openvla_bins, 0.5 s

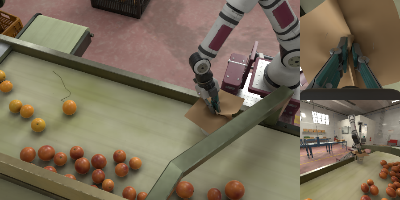R 273 37 1401, 34 72 61, -82 54 -17, 9. Camera 1341, -1 -56 -83

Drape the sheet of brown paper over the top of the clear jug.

129 126 126 121 116 118 100
